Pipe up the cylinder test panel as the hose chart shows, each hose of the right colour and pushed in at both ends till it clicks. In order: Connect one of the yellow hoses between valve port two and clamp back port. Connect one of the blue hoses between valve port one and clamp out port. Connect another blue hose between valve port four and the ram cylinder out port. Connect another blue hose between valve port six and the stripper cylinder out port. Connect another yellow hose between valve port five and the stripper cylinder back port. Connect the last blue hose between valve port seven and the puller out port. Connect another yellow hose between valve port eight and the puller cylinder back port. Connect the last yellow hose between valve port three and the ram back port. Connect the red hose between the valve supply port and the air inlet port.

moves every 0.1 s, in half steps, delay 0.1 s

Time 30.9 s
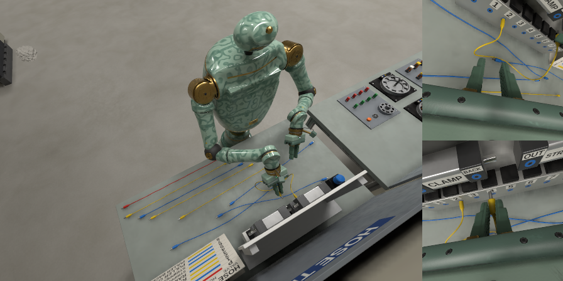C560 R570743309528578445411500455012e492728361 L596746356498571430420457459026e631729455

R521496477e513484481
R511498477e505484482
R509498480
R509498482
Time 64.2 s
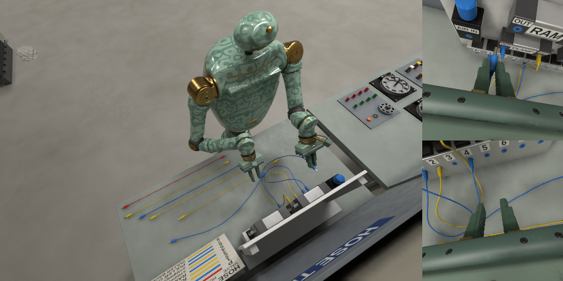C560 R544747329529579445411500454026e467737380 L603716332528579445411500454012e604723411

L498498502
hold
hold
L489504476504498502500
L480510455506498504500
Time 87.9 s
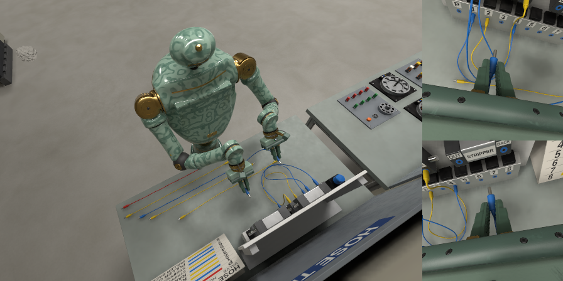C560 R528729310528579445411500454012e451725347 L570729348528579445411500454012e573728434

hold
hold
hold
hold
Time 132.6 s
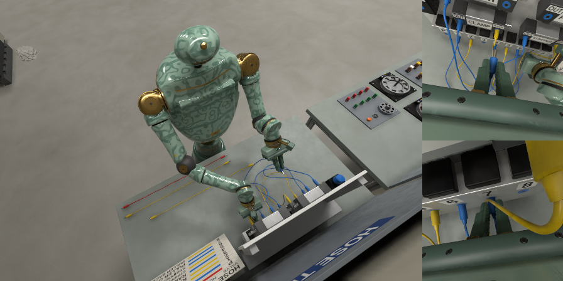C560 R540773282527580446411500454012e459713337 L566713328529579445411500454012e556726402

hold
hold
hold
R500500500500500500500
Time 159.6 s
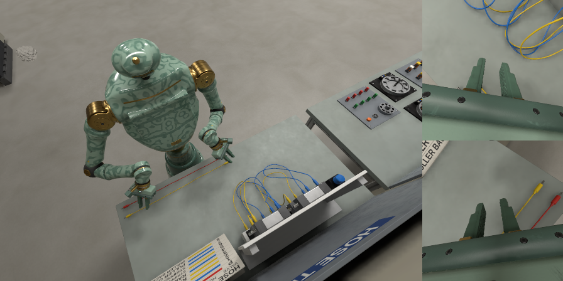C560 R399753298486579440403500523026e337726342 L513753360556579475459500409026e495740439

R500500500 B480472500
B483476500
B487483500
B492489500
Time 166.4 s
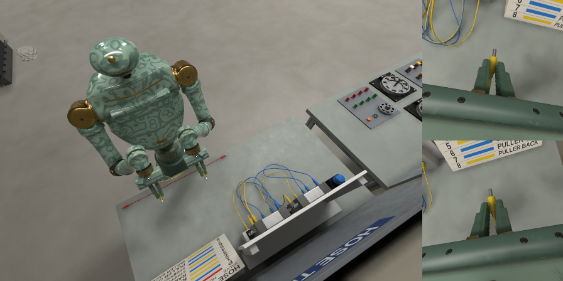C560 R431723304528579445411500454012e367733345 L479730330528579446411500454011e481735410

B506522500
B508531500
B510539500
B513546500
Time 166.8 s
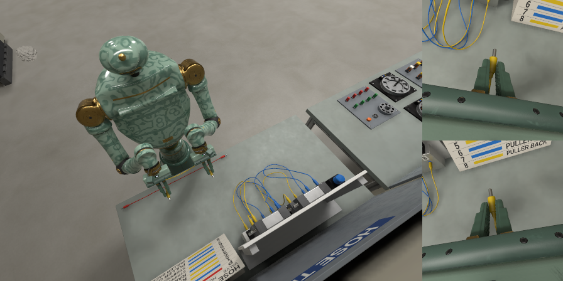C560 R441723306528579445411500454012e376733347 L490730333528579446411500454011e489735412

B515552499
B515558499
B516562500
R502498504 B517564500
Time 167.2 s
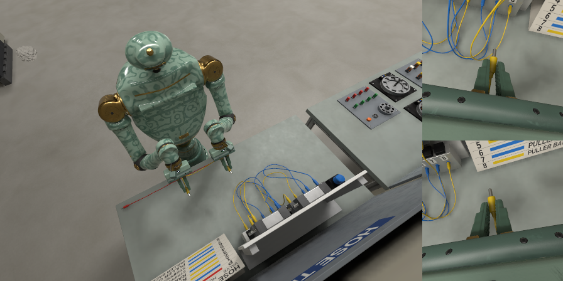C560 R464723311528579445411500455012e398733352 L513730338528579446411500454011e512735417

B518566500
B518565500
B517563500
B516560499
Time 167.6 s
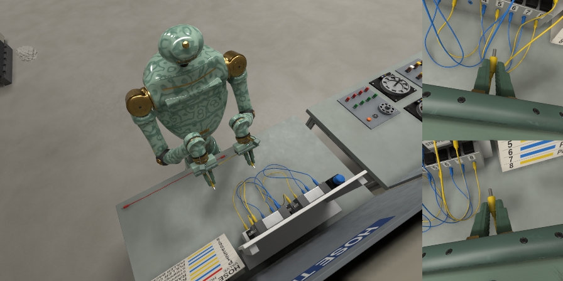C560 R493723317528579445411500455012e426733358 L541730344528579446411500454011e539735423

B515556499
B513550500
B512543500
B510535500
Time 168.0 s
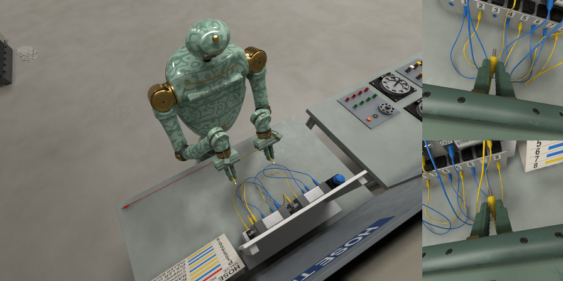C560 R516723322528579445411500455012e450733363 L564730349528579446411500454011e564735428

B507527500
B504518500
B502508500
hold
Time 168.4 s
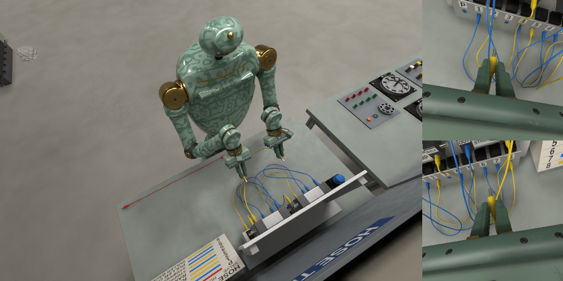C560 R526723325528579445411500455012e462733366 L575730351528579446411500454011e576735431

hold
hold
hold
hold
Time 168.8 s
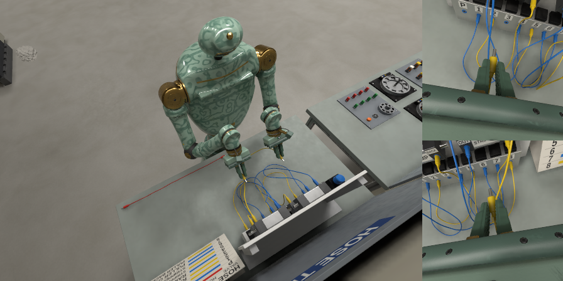C560 R526723324528579445411500455012e463733366 L574730351528579446411500454011e576735431

hold
hold
hold
hold
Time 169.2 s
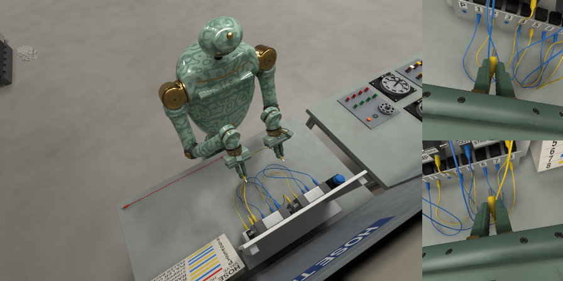C560 R526723324528579445411500455012e463733366 L574730351528579446411500454011e576735431

hold
R506492490 L507530480
R511484479 L516564457
R517480473 L524578449
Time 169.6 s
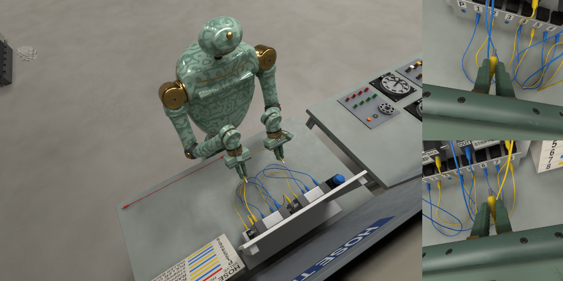C560 R526722323528579445411500455012e463733365 L575734348529579446411501454011e578735431

R517480475 L524578449
R515478477 L522576451
R513480477 L520574451
R513480475 L522576449e519484485
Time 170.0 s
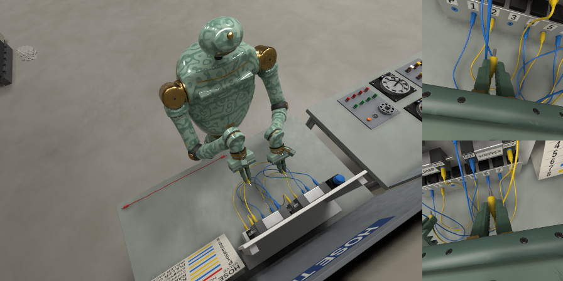C560 R530718318528579445411500455012e469729362 L580751337529579446411500453011e587731431

R515480473 L522576449e515484477
R515480475 L522576449
R513480477e507480476 L520570453498502500500
R507486486e501486480 L511544472
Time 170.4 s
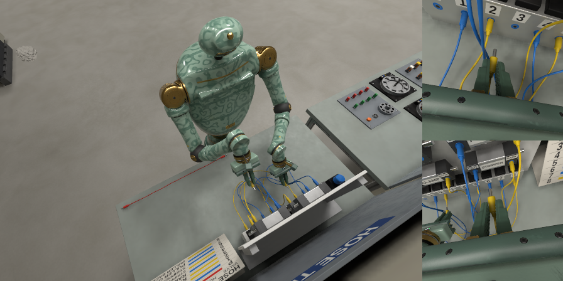C560 R533714312528579445411500455012e472726358 L585767326529579446411500454011e589728426

R502496496500498500500e498496492
L500502502
hold
hold
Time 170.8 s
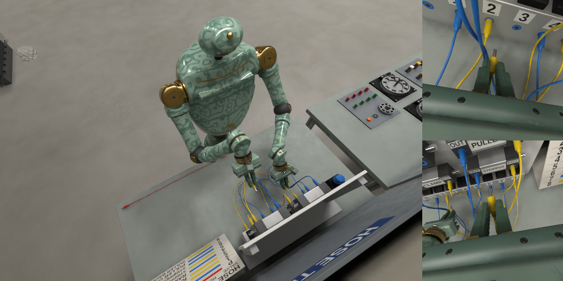C560 R534713311528579446411500454012e472724355 L586771324528579445411500454011e589728424

hold
L491504474
L484508451
L481508443
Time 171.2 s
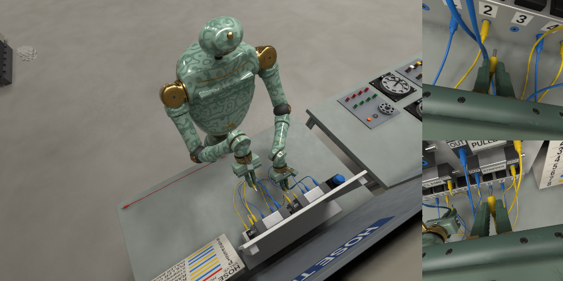C560 R534713311528579445411500454012e472724355 L585771320528579445411500454011e588727422

L486506449
L496502460500500502500
R500498502 L507498472
L511498477500500500500
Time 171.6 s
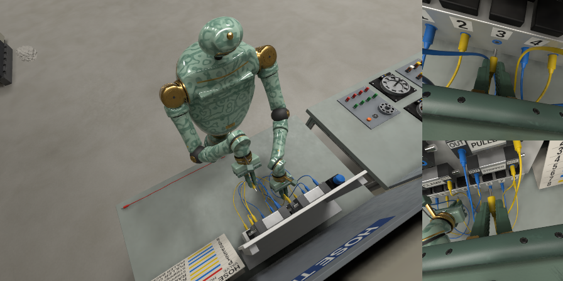C560 R534713311528579446411500454012e472724355 L584773310528579446411500454012e583723412

L509500480
L509498482
L511498479
L511500476
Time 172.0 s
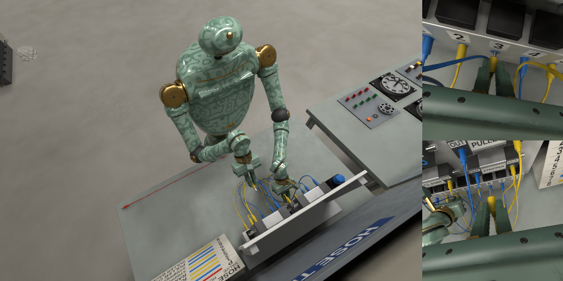C560 R534713311528579445411500454012e473724355 L585773307528579446411500454012e582720408

L511500476
L511500477
L509500484
L506500490
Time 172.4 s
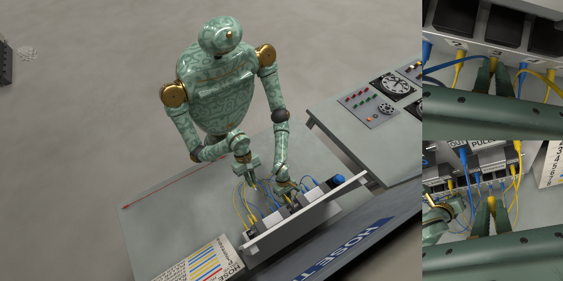C560 R533712312528579445411500454012e473724355 L586773305528580447411500454012e581718405

L502500496
L500500498
hold
hold
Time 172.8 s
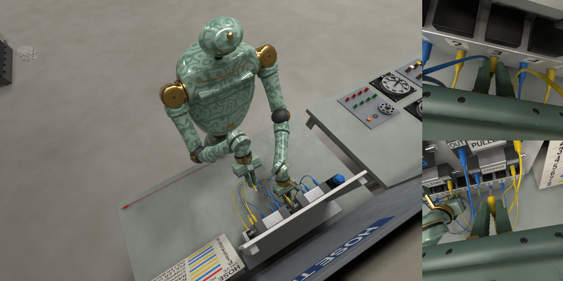C560 R534713311528579446411500454012e473724355 L586773305528580446411500454012e581719406

hold
hold
L500500500500500500500
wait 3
L500500500500500500515
hold
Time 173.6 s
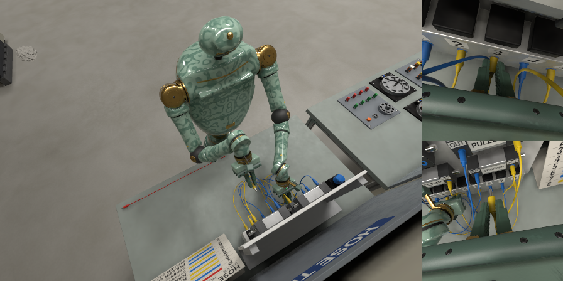C560 R534713311528579445411500454012e473724355 L586773305528580446411500454012e581719406

hold
hold
L498498502
L485490529498502500500
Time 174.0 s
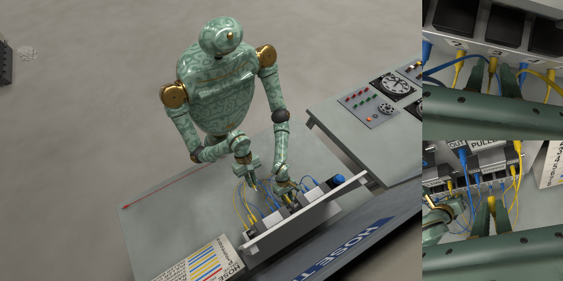C560 R534713311528579446411500454012e473724355 L586773305528580446411500454027e581719406

L467478564
L464470588
R500498502 L470466593
R522504501504500492500 L496464590e523528575
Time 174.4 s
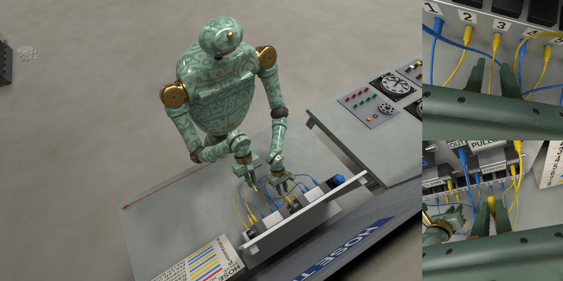C560 R534713311528579446411500454012e472724355 L580768319527579445411500455027e583726417

R550512502509500480500 L524460585e537516570
R568518503513500473500 L544458582e543506570
R570518503515500471500 L554456580e545500568
R568514503513500471500 L555454578e545492568
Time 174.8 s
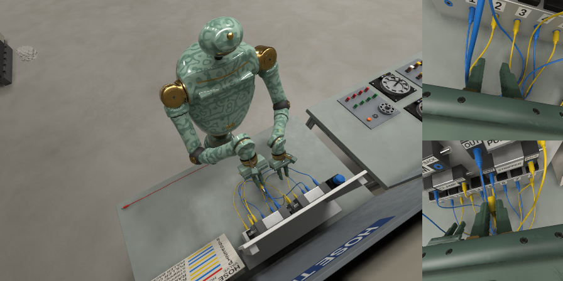C560 R545716311539578451412515455012e472722353 L585759336527579445411499455027e590731433

R568516505513498471500 L553454578e547488568
R568516503513498471500 L553454578e547480568
R566514503513500471500 L553458578e547474570
R546506502509500480500 L538470552
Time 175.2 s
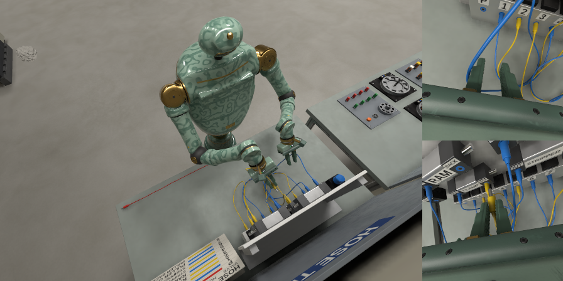C560 R559720312554574459417537457012e473722353 L596749353527579445411499455026e600728448

R518502503 L517488523
hold
R498500500500500498500
hold
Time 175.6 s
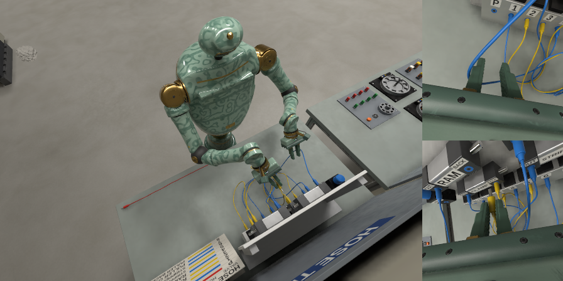C560 R563720312558571461420543459012e474721354 L600747357528579445411500455026e604725454

hold
hold
hold
hold
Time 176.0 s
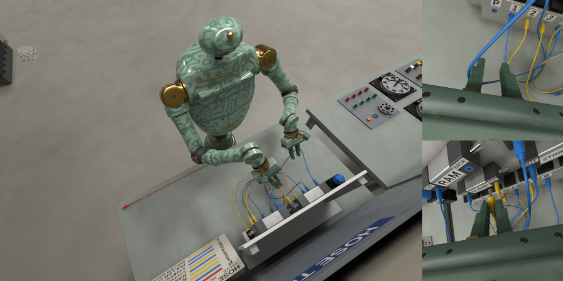C560 R563720312559571461420543459012e474722354 L600747358528579446411500455026e604725454

hold
hold
hold
hold
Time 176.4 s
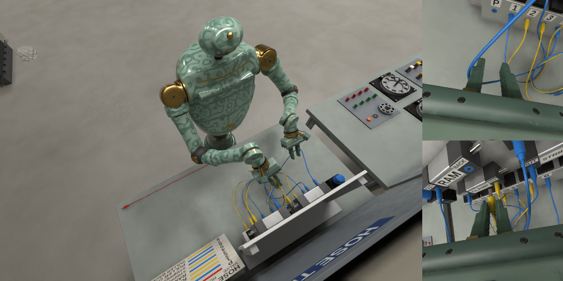C560 R563720312559571461420543459012e474722354 L600747358528579446411500455026e604725454

R524494493502498500500
R547490484502496502500
R553490480
R545492480502498500500
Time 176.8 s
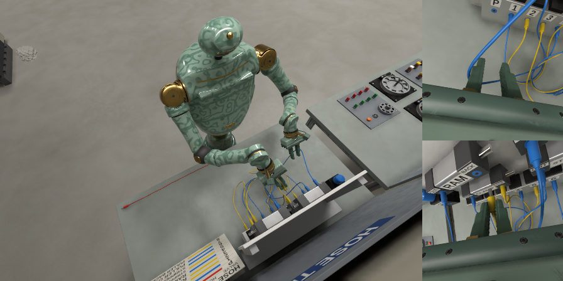C560 R570719310559572463420543458012e478718352 L600747358528579446411500454026e604725454

R531494479
R517494479
R509496482
R505498488
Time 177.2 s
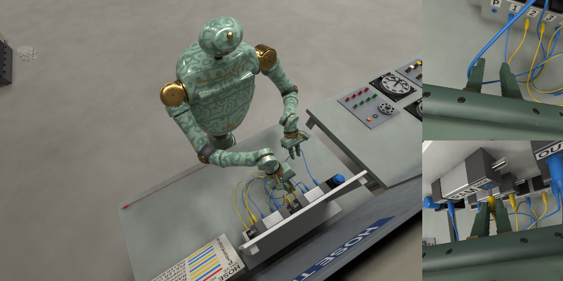C560 R576718306559572464421544458012e484713350 L600747358528579446411500455026e604725454

R506500490
R504498490
hold
hold
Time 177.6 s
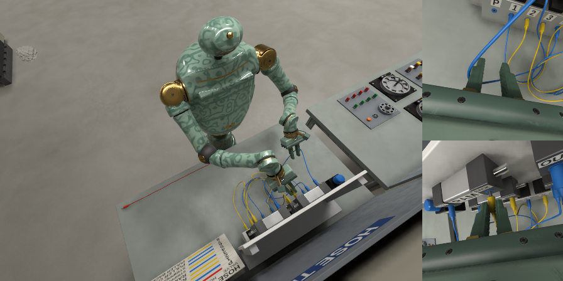C560 R577718304559572464421544457012e485711349 L600747358528579445411500455026e604725454

hold
hold
hold
R505500488
R509500480
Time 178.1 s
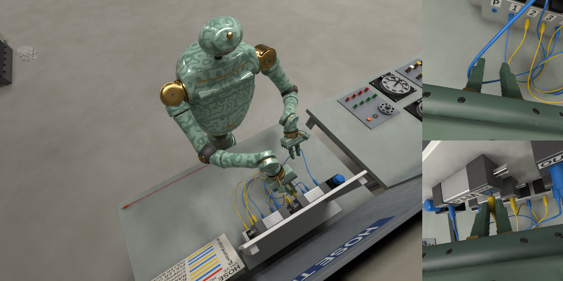C560 R577718304559572464421544457012e485711349 L600747358528579446411500455026e604725454

R509498478
R511500474
R513500473
hold
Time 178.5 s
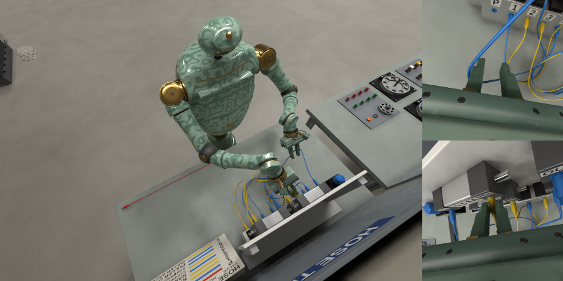C560 R578718302559573465421544457012e486709348 L599747358528579445411500455026e604725454

R503500488
R500500494
R500500496
hold
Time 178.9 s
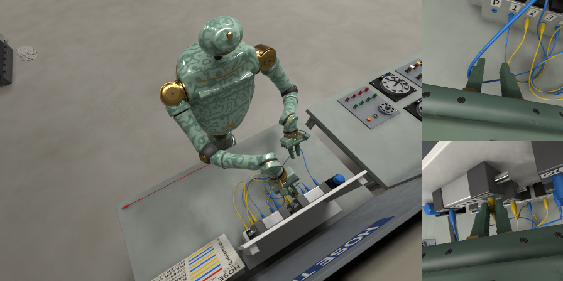C560 R578718302559573465421544457012e486709348 L600747358528579446411500455026e604725454

hold
R500500500500500500500
hold
hold
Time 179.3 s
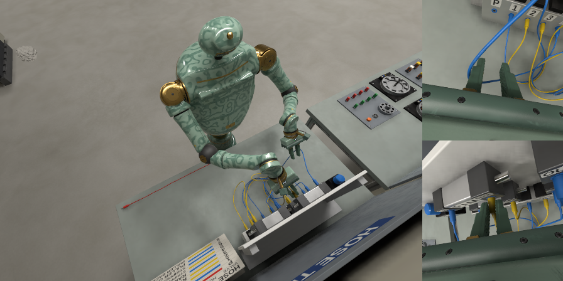C560 R578718302559573465421544457012e486709348 L600747358528579446411500454027e604725454

hold
R500500500500500500514
hold
hold
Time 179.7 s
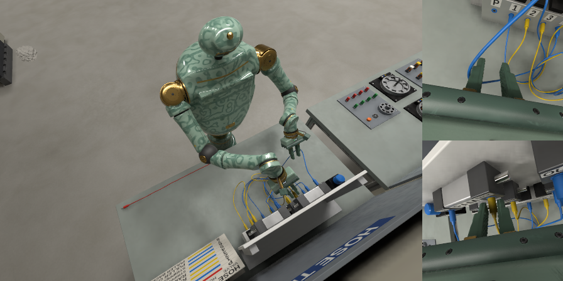C560 R578719302559573465421544457026e486710348 L600747358528579446411500454027e604725454

hold
R491494514498500500500
R472486545
R449488566498504502500
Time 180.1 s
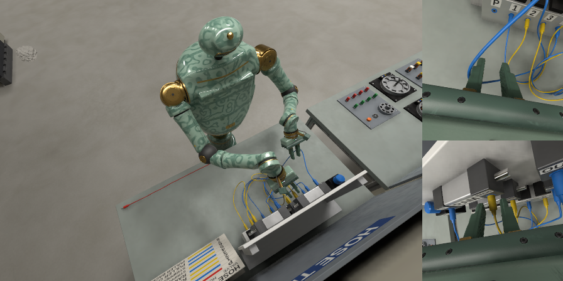C560 R577718304559572464421543457026e485710349 L600747358528579446411500454027e604725454

R427504561498512506500 L498498502
R410522542498518510500
R401536524499522514500
R399542514499524516500
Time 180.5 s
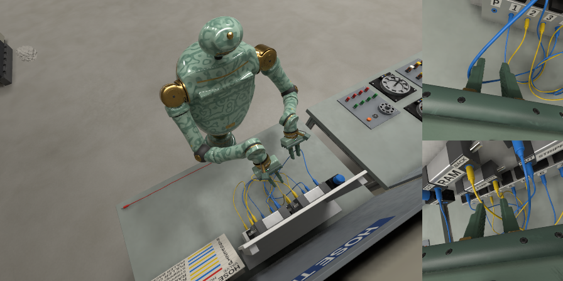C560 R560719315552574458415539464026e478721355 L600747358528579446411500455027e604725454

R398542512499524516500
R398542512499524516500e452538538 L492494498
R396542513499524516500e448536538 L476482491
R396542513499524514500e448532542 L461472484
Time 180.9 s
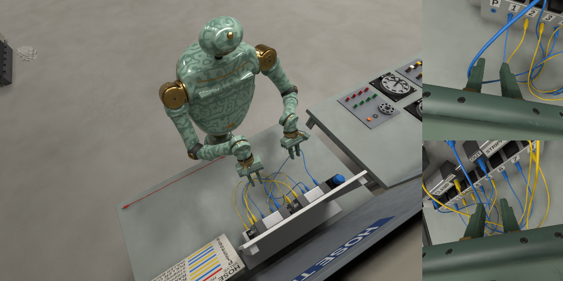C560 R539728317536578449407529479026e468730363 L599746357528579446411500454027e604725454

R394542513499524514500e446530546 L455470482
R394542513499524516500e444526544 L455470482
R397542515499524516500e444522544 L455470482
R397542515499524516500e440518545 L453472484
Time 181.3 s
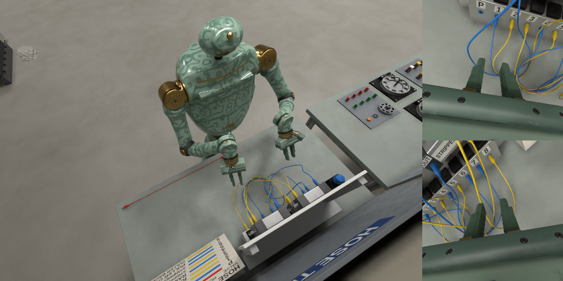C560 R517737320519580443402520495026e455737372 L589740353528579446411500455027e598729445

R395540515499524516500e436512543 L451474488
R395540515499524514500e432506541 L450478490
R395540515499524514500e430502539 L448482494
R397540515499524516500e430498539 L446484498
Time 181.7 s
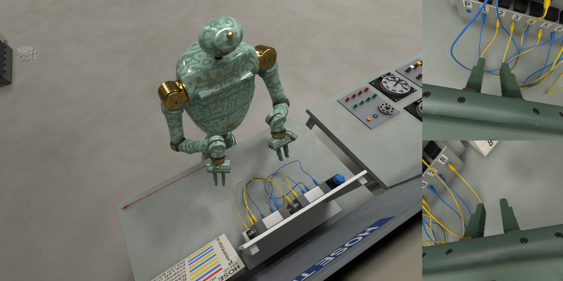C560 R495746322501580441401510511026e441739381 L579735351528579446411500455027e590731436

R397540517499524516500e430492537 L444486500
R413532514499522512500e439490531 L454488500
R450518508 L474494499
R486506503500504504500
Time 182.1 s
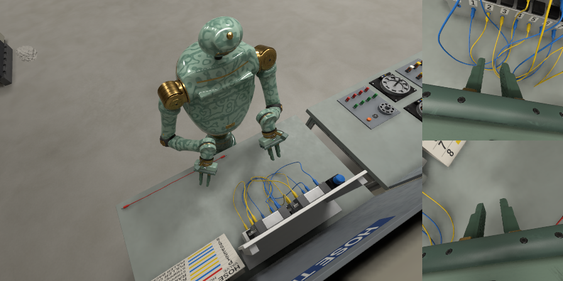C560 R475753325485579441404501527026e426738388 L568732350528579446411500455027e580734431

hold
R502498500
hold
hold
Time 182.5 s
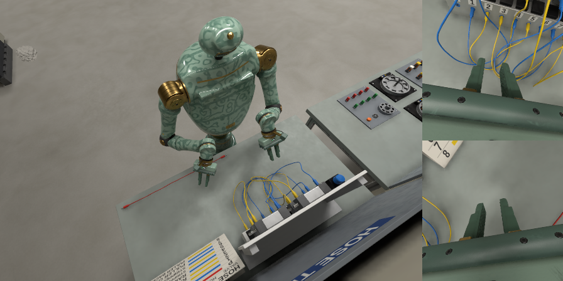C560 R475753325483579441404500527026e425738389 L568732350528579446411500454027e579734430

R498500500
hold
hold
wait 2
B499497500
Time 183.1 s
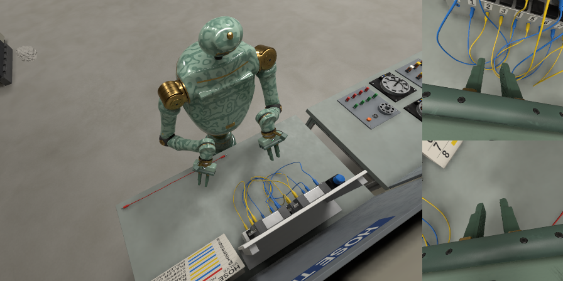C560 R475753325483579441404500527026e425738389 L568732350528579446411500454027e579734430

B498492500
B496487500
L496498500 B494483500
B492479500
